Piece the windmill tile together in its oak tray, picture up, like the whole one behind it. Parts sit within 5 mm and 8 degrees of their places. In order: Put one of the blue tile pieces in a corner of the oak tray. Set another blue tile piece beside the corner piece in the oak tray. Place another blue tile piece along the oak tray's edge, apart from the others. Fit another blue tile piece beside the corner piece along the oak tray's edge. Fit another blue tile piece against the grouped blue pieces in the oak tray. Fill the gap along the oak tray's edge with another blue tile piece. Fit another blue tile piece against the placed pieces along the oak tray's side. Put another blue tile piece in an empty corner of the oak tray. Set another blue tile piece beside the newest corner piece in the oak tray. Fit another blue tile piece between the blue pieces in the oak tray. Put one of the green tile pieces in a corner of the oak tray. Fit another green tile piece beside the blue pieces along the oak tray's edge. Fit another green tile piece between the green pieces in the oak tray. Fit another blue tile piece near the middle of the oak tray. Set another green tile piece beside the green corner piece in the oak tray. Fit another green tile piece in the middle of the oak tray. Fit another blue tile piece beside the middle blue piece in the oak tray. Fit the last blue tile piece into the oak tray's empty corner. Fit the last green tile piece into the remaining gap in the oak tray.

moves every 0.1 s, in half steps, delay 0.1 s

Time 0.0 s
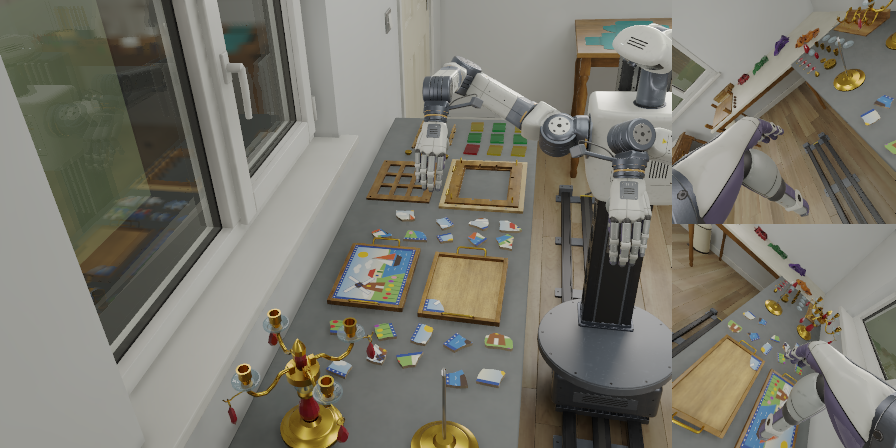C532 R548704622500600500473500404096t515488623i521606624m504606625r487607622l472604602e578674721 L627703530500600500527500596096t515512623i521394624m504394625r487393622l472396602e711685563

hold
R500496500 L500496500
R500484500e500484500 L500484500e500484500
R500468500e500466500 L500468500e500468500
R500454500e500456500 L500454500e500456500
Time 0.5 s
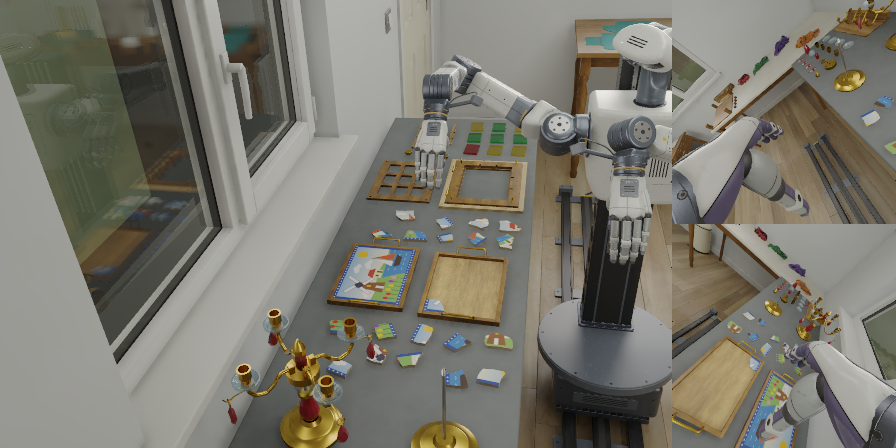C532 R548702622500600500473500404096t515488623i521606624m504606625r487607622l472604602e578673721 L627701530500600500527500596096t515512623i521394624m504394625r487393622l472396602e711683563

R500446500e499456498 L501446502e497452503
R500450500e499456498 L500450500e498452501
R500454500e500456500 L500454500e500454500
R500458500e500456500 L500458500e500456500
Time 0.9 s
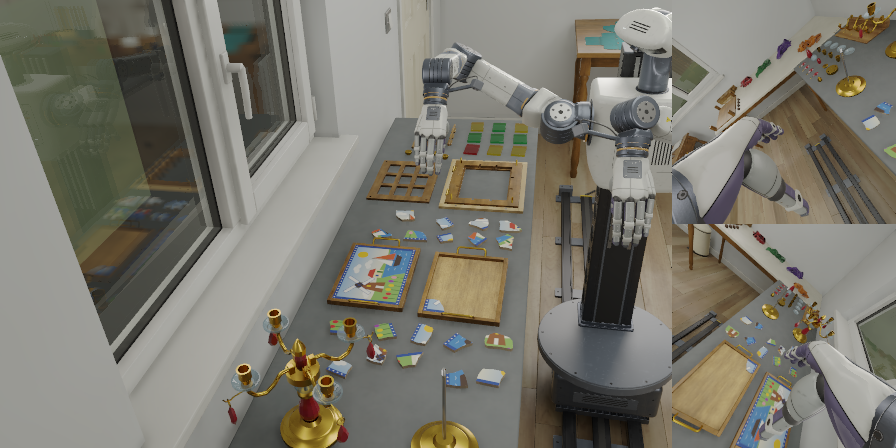C532 R548691622500600500473500404096t515488623i521606624m504606625r487607622l472604602e578664721 L627690530500600500527500596096t515512623i521394624m504394625r487393622l472396602e711674563

R500458500e500458500 L500458500e500458500
R500458500e500458500 L500458500e500458500
R500458500e500458500 L500458500e500458500
R500460500e500458500 L500460500e500460500
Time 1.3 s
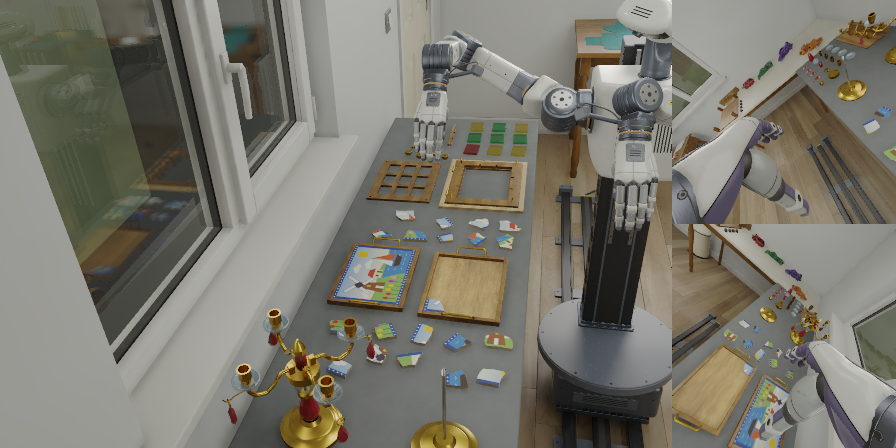C532 R548682622500600500473500404096t515488623i521606624m504606625r487607622l472604602e578655721 L627681530500600500527500596096t515512623i521394624m504394625r487393622l472396602e711664563

R500466500e501460502 L500466500e502462499
R500480500e503468503 L500480500e503474497
Re500484500
hold
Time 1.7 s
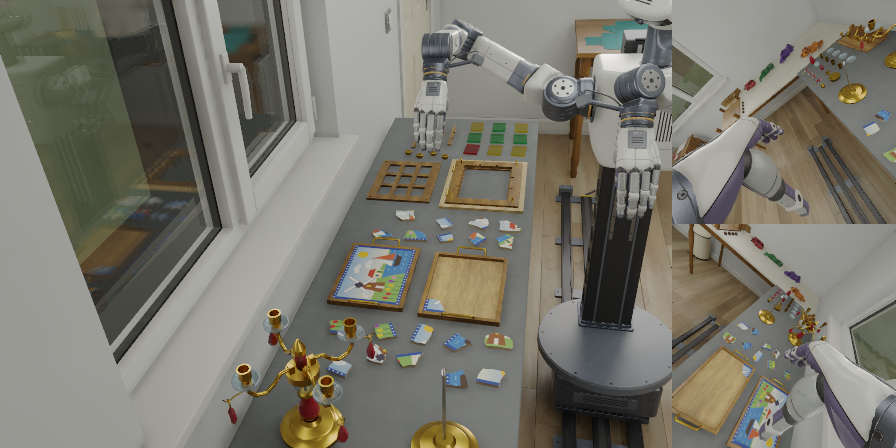C532 R548676622500600500473500404096t515488623i521606624m504606625r487607622l472604602e579647721 L627675530500600500527500596096t515512623i521394624m504394625r487393622l472396602e711657563

hold
hold
L500498500
hold
B501500497
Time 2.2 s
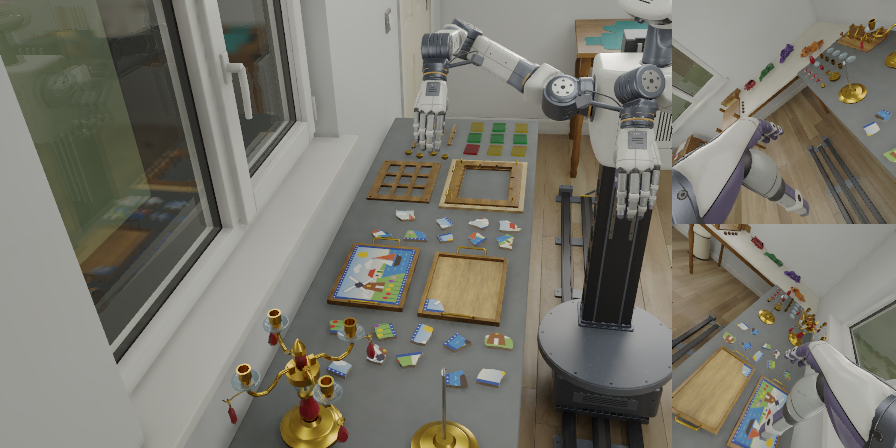C532 R548676622500600500473500404096t515488623i521606624m504606625r487607622l472604602e578647721 L627675530500600500527500596096t515512623i521394624m504394625r487393622l472396602e711657563

B504500490
B506500483
B509500477
B512500470
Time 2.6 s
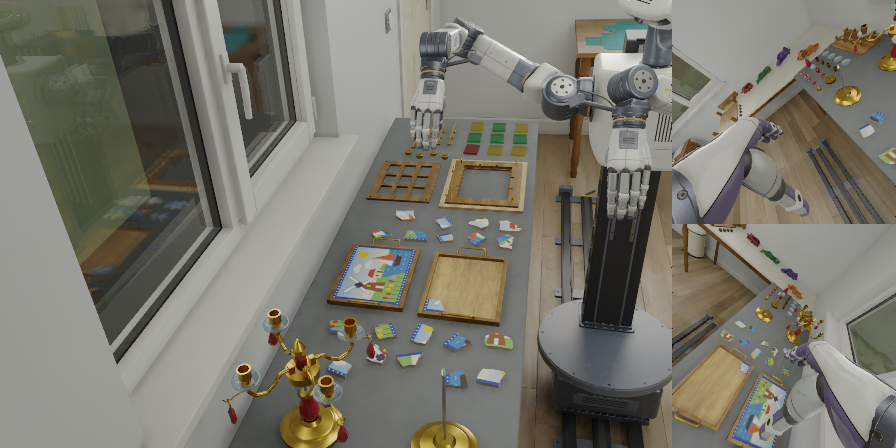C532 R546676626500600500469500405096t515488623i521606624m504606625r487607622l472604602e580647723 L622675531500600500531500595096t515512623i521394624m504394625r487393622l472396602e708657561

B514501464
B517501457
B520501451
B523503446
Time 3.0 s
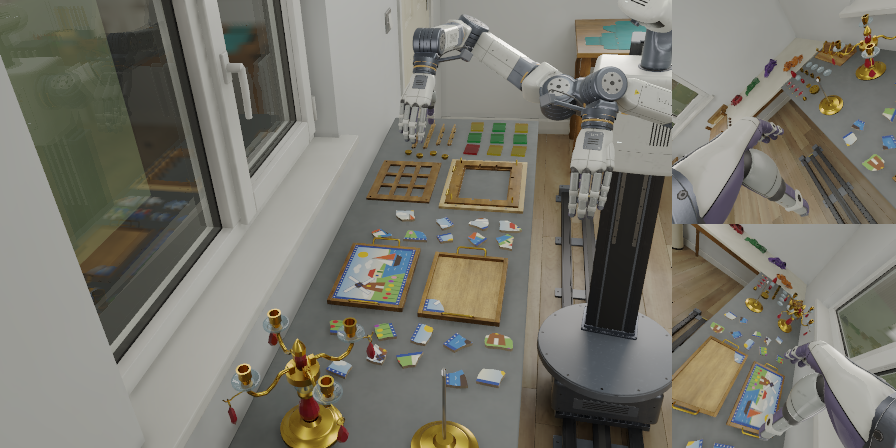C532 R540676637500600500459500409096t515488623i521606624m504606625r487607622l472604602e584647729 L604675534500600500541500591096t515512623i521394624m504394625r487393622l472396602e695657555

B526505441
B528506437
B531508432
B532510429
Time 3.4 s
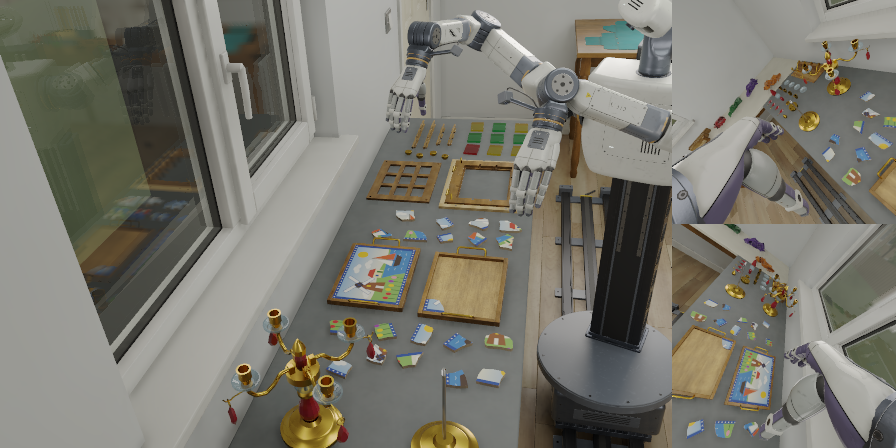C532 R535676655500600500442500418096t515488623i521606624m504606625r487607622l472604602e595647737 L579675541500600500558500582096t515512623i521394624m504394625r487393622l472396602e672657545

B534513425
B535516422
B537518419
B536521418
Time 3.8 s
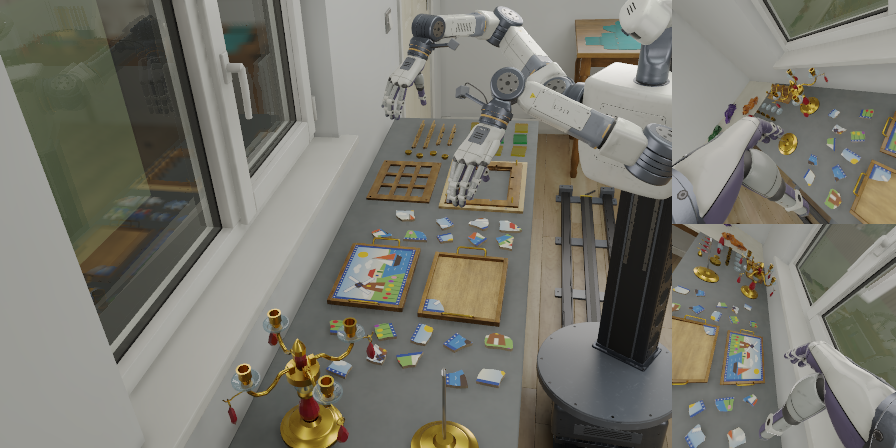C532 R536676675500600500425500434096t515488623i521606624m504606625r487607622l472604602e612647742 L552675555500600500575500566096t515512623i521394624m504394625r487393622l472396602e645657537

B535524416
B534526417
B532528418
B530530417
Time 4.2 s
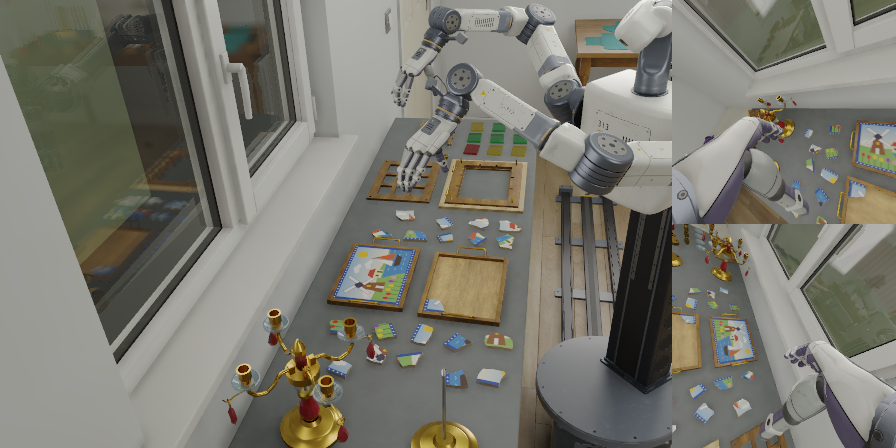C532 R545677694500600500411500455096t515488623i521606624m504606625r487607622l472604602e636647739 L531675573501600500589500545096t515512623i521394624m504394625r487393622l472396602e616657533

B527532418
B525533419
B522532422
B519532424
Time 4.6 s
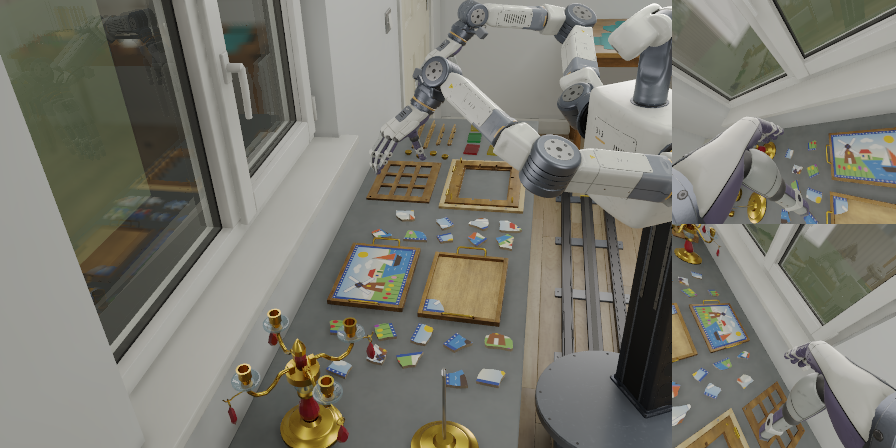C532 R564676707500600500402500478096t515488623i521606624m504606625r487607622l472604602e662647729 L520675594500600500598500522096t515512623i521394624m504394625r487393622l472396602e591657535

B516531428
B513529432
B510527435
B508525439
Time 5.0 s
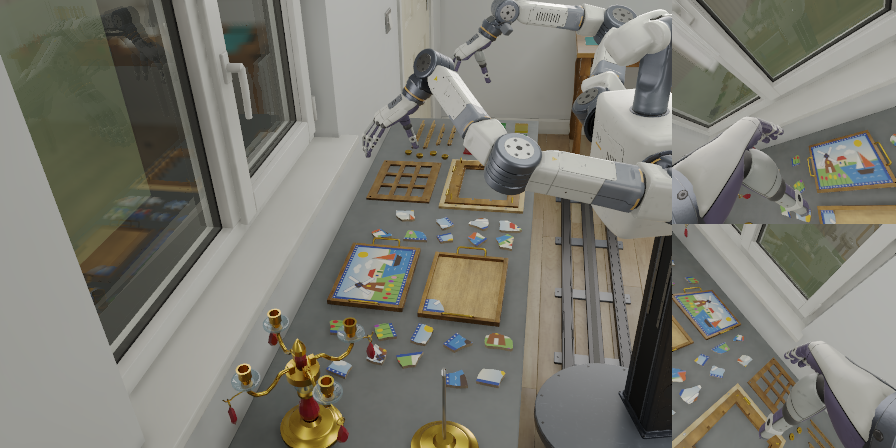C532 R585676715500600500400500500096t515488623i521606624m504606625r487607622l472604602e687647714 L518675614500600500600500500096t515512623i521394624m504394625r487393622l472396602e574657541

B506523445
B504520452
B503517457
B502515462
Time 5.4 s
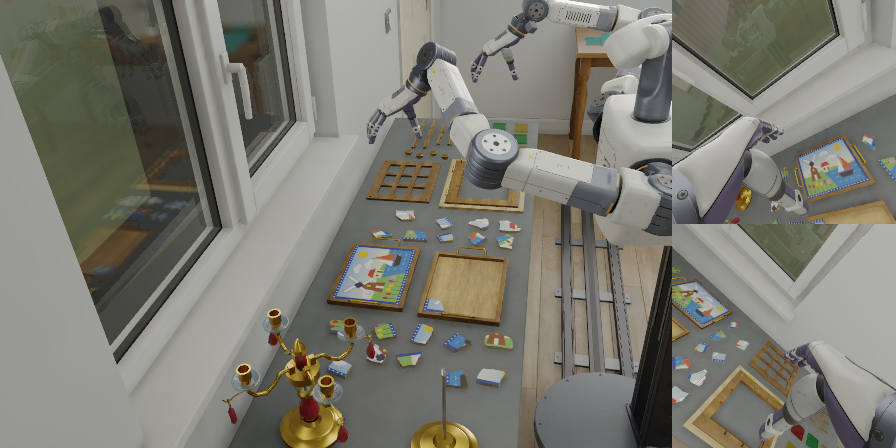C532 R605676717500600500401500516096t515488623i521606624m504606625r487607622l472604602e705647700 L522675628500600500599500484096t515512623i521394624m504394625r487393622l472396602e565657548

B501512469
B501509476
B501507482
B500504489
